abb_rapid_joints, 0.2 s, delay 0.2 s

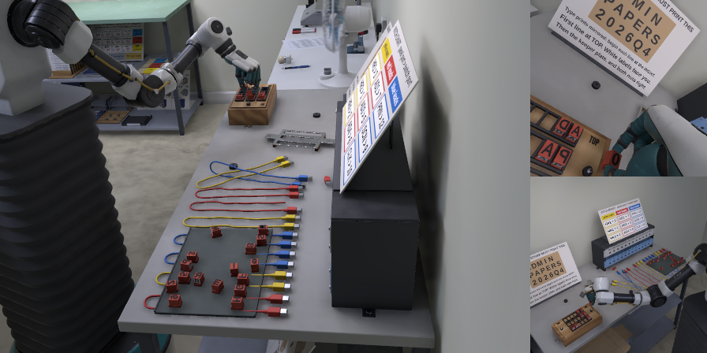R joints 37 9 73 -27 -96 64, 556 -403 963, 0 0 -100, 26 -97 0, 7, tips 15 31 124, 15 61 126, 7 45 62, -11 43 56, -22 42 51. Torso joints 403. Base. Camera -905 -1306 1570, 75 45 -48, 48 -88 -7
MoveAbsJ [37.4,9.4,73.1,-27.3,-95.6,64.2], vmax, fine, tool0;
g_MoveTo 7.0;
Set_thumb [15.2,31.1,124.2];
Set_index [15.4,60.7,125.5];
Set_middle [6.9,45.5,62.4];
Set_ring [-10.5,42.5,55.6];
Set_little [-22.2,42.1,50.6];
Set_torso [402.5];
Set_base [0.0,0.0,0.0];

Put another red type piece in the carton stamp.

MoveAbsJ [37.2,9.5,73.3,-27.0,-95.6,64.2], vmax, fine, tool0;
g_MoveTo 0.0;
Set_thumb [16.0,41.3,121.8];
Set_index [17.0,51.3,122.6];
Set_middle [6.8,45.5,62.3];
Set_ring [-10.7,42.8,55.5];
Set_little [-21.6,41.7,50.8];
Set_base [15.0,13.1,5.7];
